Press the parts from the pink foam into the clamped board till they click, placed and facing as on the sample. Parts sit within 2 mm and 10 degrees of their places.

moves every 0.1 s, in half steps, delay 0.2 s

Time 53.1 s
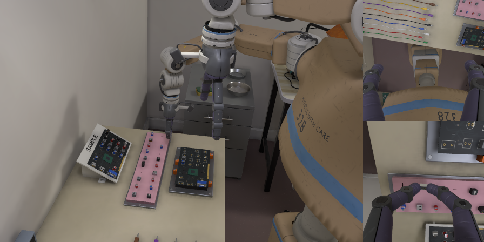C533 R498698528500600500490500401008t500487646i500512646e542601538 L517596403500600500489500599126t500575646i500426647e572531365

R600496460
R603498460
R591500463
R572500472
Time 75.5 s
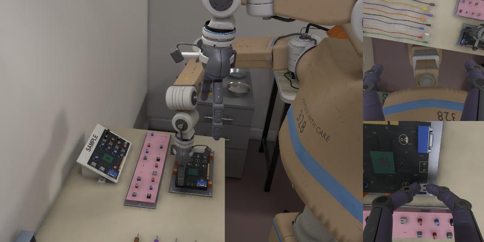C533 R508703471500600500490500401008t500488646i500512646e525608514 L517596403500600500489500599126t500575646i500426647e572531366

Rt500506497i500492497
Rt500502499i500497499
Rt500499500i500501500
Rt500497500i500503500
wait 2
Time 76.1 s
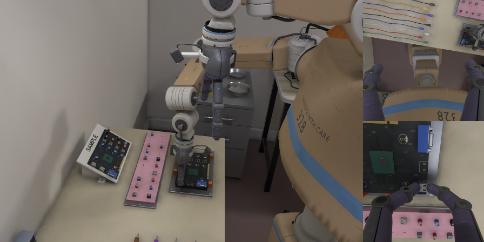C533 R508703471500600500490500401010t500487646i500513646e525608514 L517596403500600500489500599126t500575646i500426647e572531365

R503494500t500499500i500501500
R503488500t500499500i500502500
R501480498t500504501i500496501
R502482497
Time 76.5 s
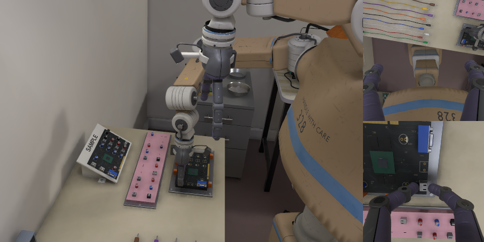C533 R508703471500600500490500401015t500484646i500515646e525608514 L517596403500600500489500599126t500575646i500426647e572531365

R501490498t500504500
Rt500506500i500494500
Rt500506500i500494500
Rt500505500i500494500
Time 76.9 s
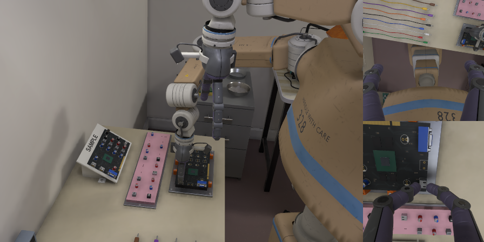C533 R508701471500600500490500401007t500488646i500512647e525607515 L517596403500600500489500599126t500575646i500426647e572531366

R502500497t500503499i500495498
R502508497t500508496i500487494
R503516500t500509496i500487494
R503518500t500504499i500494498
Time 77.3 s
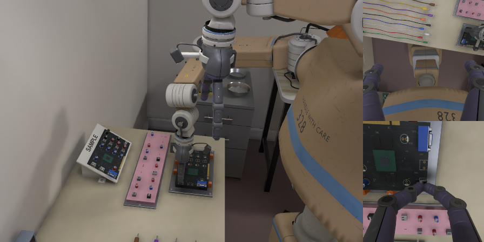C533 R508701471500600500490500401000t500493646i500507647e525607514 L517596403500600500489500599126t500575646i500426647e572531366

R503524502t500509496i500487494
R503524502t500516492i500479489
Rt500517491i500477488
hold
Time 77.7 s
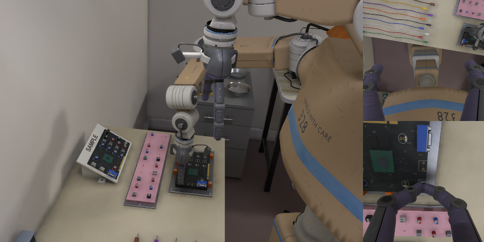C533 R508702471500600500490500401000t500493646i500505645e525608514 L518596403500600500489500599126t500575646i500426647e572531366

hold
R503496500i500478489
R500474503t500511495i500485493
R482466511t500497499i500502499
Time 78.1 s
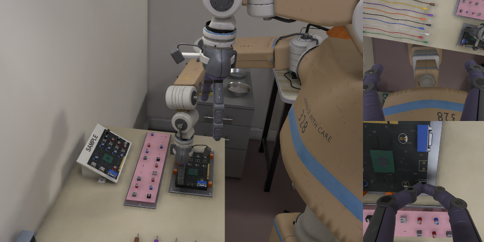C533 R508702471500600500490500401000t500494645i500505645e525608514 L517596403500600500489500599126t500575646i500426647e571531366

R459474524t500488501i500513501
R430490540t500487501i500514502
R410502550i500511502
R418510546t500496500
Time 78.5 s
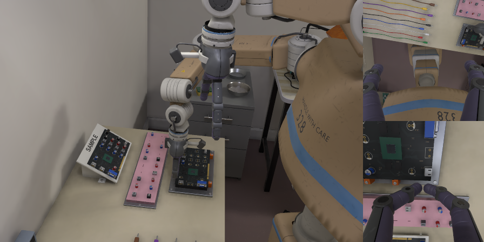C533 R502698475500600500490500401007t500487646i500511645e525605515 L517596403500600500489500599126t500575646i500426647e572531366

R438514536i500502500
R467510517
R492502504
hold
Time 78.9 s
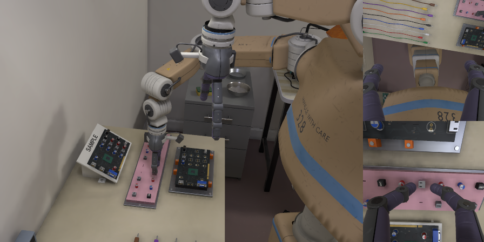C533 R486701483501600500490500401022t500480646i500518647e524605512 L517596403500600500489500599126t500575646i500426647e572531365

hold
R503510500
R503522500
R503522500
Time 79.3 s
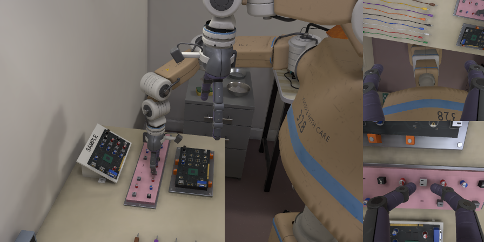C533 R485701483500600500490500401022t500480646i500519647e524606511 L517596403500600500489500599126t500575646i500426647e572531365

R506514499t500505500i500495500
R504506498e499500494
Rt500505500i500495500
Rt500505500i500495500
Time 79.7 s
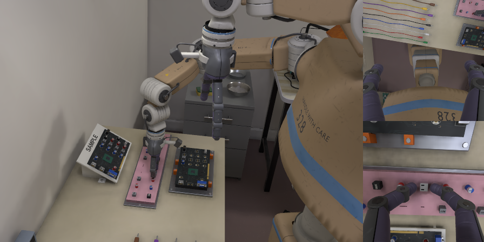C533 R486706484500600500490500401018t500483646i500517647e524608510 L517596403500600500489500599126t500575646i500426647e572531365

Rt500505500i500495500
Rt500501500i500499500
Rt500503498i500494497
Rt500506497i500489495
Rt500508496i500486494
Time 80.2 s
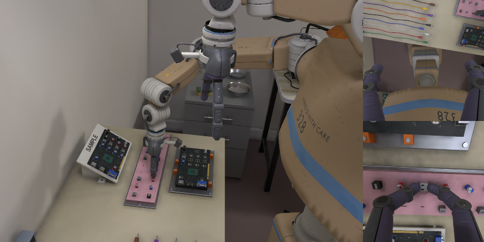C533 R485706484500600500490500401010t500487647i500514647e523607510 L517596403500600500489500599126t500575646i500426647e572531366

R504494498i500488495
R504490498
R501474498
R504462498500496500500
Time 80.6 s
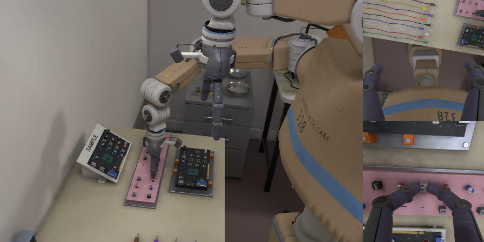C533 R485706484500600500490500401008t500488645i500512646e523607510 L517596403500600500489500599126t500575646i500426647e572531366

R511460496500478500500
R519466492500456500500
R527478488500426500500
R535490484500404500500
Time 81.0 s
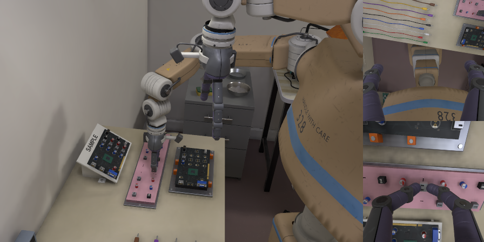C533 R486700483500600500496500400008t500488645i500512646e524604512 L517596403500600500489500599126t500575646i500426647e572531365

R539496482500392500500e497480500
R542498481500388500500
R539496482500392500500
R539496482500390500500
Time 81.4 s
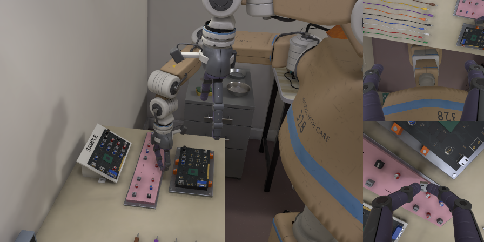C533 R492698481500600500555500417008t500488645i500512646e524600514 L517596403500600500489500599126t500575646i500426647e572531365

R537496481500390500500
R539498482500390500500
R539496482500390500500e494484491
R539496482500390500500e492484487
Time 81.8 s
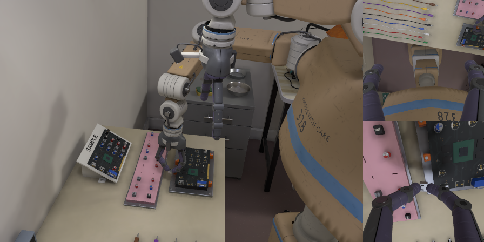C533 R500698477500600500598500480008t500488645i500512646e524597514 L517596403500600500489500599126t500575646i500426647e572531365

R539496482500392500500
R540498483500390500500e500498497
R539498482500390500500e498506493
R538498483500394500500e496502489
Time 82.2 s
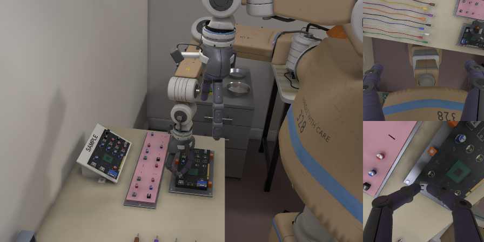C533 R507698474500600500583500555008t500488645i500512646e523593513 L517596403500600500489500599126t500575646i500426647e572531365

R532500484500412500500e496500492
R523500490500436500500e500510500
R513508492500464500500e500518497
R507514498e501522498
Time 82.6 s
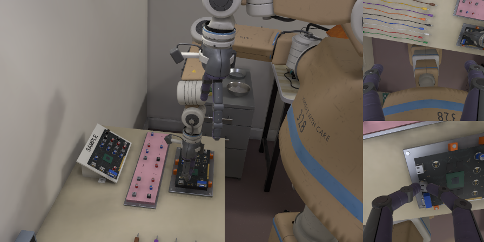C533 R515698471500600500526500596008t500488645i500512646e523594512 L517596403500600500489500599126t500575646i500426647e572531365

R503514500500498500500e500512497
R501508498e500508497
R501506498
hold
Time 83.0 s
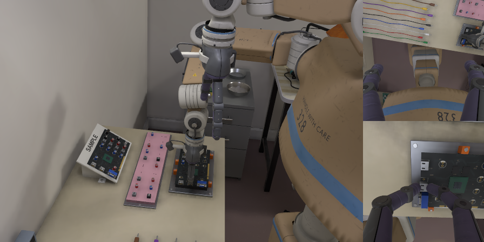C533 R516701470500600500510500599008t500488645i500512646e523597512 L517596403500600500489500599126t500575646i500426647e572531365

R501498498
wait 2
R503500500
hold
R503504500
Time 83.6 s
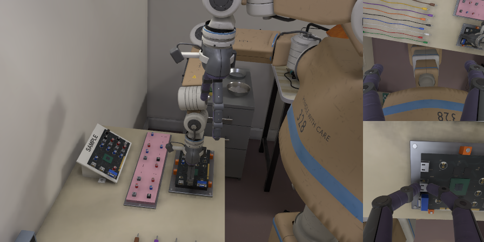C533 R516702470500600500510500599008t500488645i500512646e523598511 L517596403500600500489500599126t500575646i500426647e572531365

R501506498
hold
hold
hold
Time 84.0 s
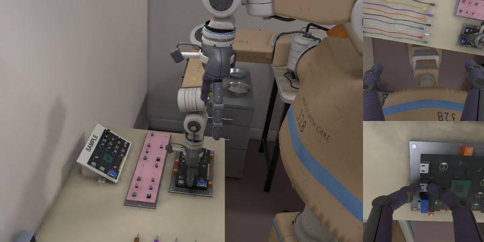C533 R516703470500600500510500599008t500488645i500512646e523599511 L517596403500600500489500599126t500575646i500426647e572531365

Rt500504499i500494498
Rt500499500i500499500
Rt500498500i500502500
Rt500497500i500503500
hold
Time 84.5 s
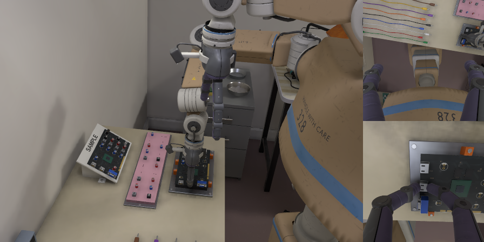C533 R516703470500600500510500599008t500487646i500512646e523599511 L517596403500600500489500599126t500575646i500426647e572531365

hold
R503492500t500499500i500501500
R503482500t500499500i500501500
R502480497t500504500i500496500
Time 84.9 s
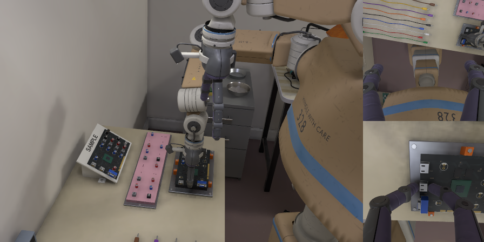C533 R516703470500600500510500599015t500484646i500515646e523599511 L517596403500600500489500599126t500575646i500426647e572531365

R502486497
Rt500504500i500495500
Rt500504500i500495500
Rt500504500i500495500
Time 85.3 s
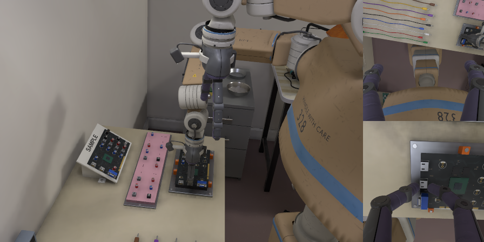C533 R516701470500600500510500599012t500486646i500514646e523597512 L517596403500600500489500599126t500575646i500426647e572531365

R501498498t500504500i500495500
R501504498t500504500i500495500
R504514498t500501500i500499500
R503518500t500505498i500493497
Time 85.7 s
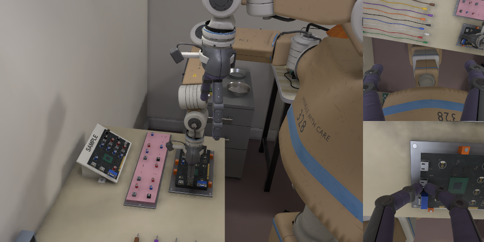C533 R516701470500600500510500599000t500491646i500508647e523597512 L517596403500600500489500599126t500575646i500426647e572531365

R502522497t500505498i500492497
R502524497t500510495i500486494
Rt500515493i500478490
Ri500477489
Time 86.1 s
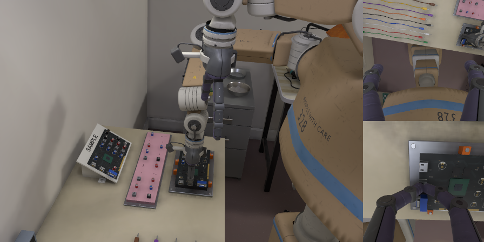C533 R516702470500600500510500599000t500493645i500506645e523598511 L517596403500600500489500599126t500575646i500426647e572531365

Rt500514493
hold
R503506500t500511494i500481492
R503482500t500502498i500493498
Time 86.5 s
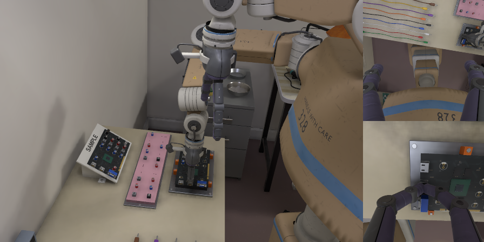C533 R516703470500600500510500599000t500495644i500506644e523598511 L517596403500600500489500599126t500575646i500426647e571531366

R491468498t500491501i500508502
R472468501t500487501i500513502
R448480506i500513502
R420490510t500494501
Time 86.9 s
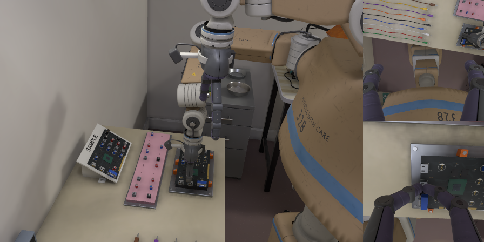C533 R515700470500600500510500599000t500491645i500506645e523596512 L516596403500600500489500599126t500575646i500426647e571531366

R402494511
R397496510
R397500510
R398504513
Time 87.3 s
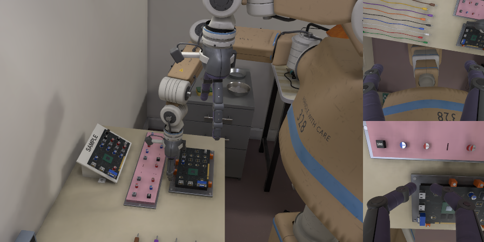C533 R497698472501600500510500599021t500481646i500518647e522595509 L517596403500600500489500599126t500575646i500426647e572531365

R410508512
R426514509
R454514505
hold
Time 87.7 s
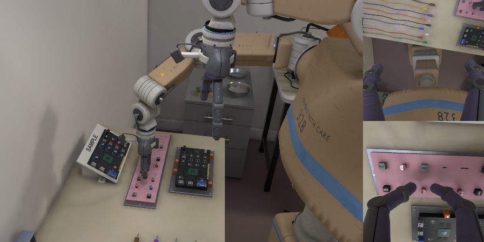C533 R477699475501600499510500599021t500481646i500519647e518598497 L517596403500600500489500599126t500575646i500426647e572531365

hold
hold
hold
hold
